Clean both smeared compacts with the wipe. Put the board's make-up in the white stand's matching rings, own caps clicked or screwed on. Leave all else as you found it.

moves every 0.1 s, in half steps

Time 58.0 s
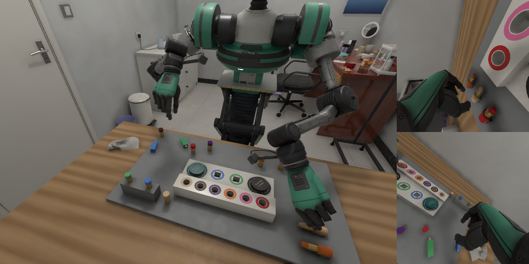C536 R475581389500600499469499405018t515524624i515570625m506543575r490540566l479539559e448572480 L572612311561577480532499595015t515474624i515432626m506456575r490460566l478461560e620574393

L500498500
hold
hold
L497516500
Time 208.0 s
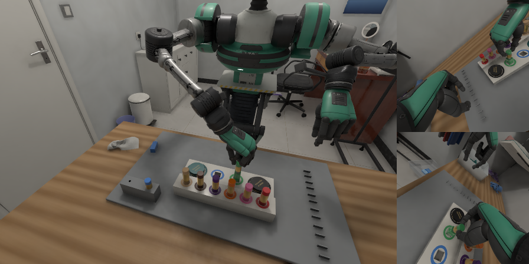C536 R530600348500600500595499469005t515533624i515563625m507545562r490543556l478542551e464532422 L584582354500600501532499595015t515474625i516432626m506457574r490460566l479461560e671541410

R501502501
R501504501
R501508501
R500508500
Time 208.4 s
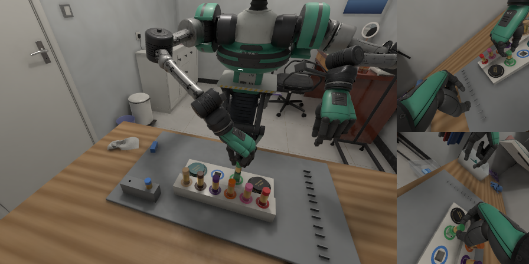C536 R530602348500600500595500469005t515533624i515563625m507545562r490543556l478542551e464532422 L584582354500600501532499595015t515474625i516432626m506457574r490460566l479461560e671541410

R500510500
R500510500
hold
hold
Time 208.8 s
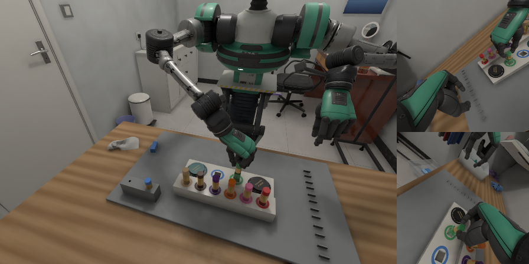C536 R530602348501600499595499469005t515533624i515563625m507545562r490543556l478542551e464533422 L584582354500600501532499595015t515474625i516432626m506457574r490460566l479461560e671541410

hold
hold
hold
R499506501500520500500i502488497
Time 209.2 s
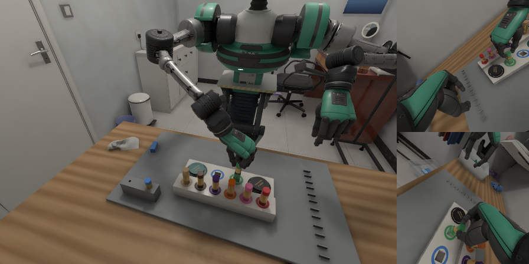C536 R530602348501600499595499468005t515533624i515562625m507545562r490543556l478542551e464533422 L584582354500600501532499595015t515474625i516432626m506457574r490460566l479461560e671541410

R500506500500542500500t500512496e482468510
R500506500500558500500e488442505
R500506500500562500500
R499506501500562500500t502512496e522410491
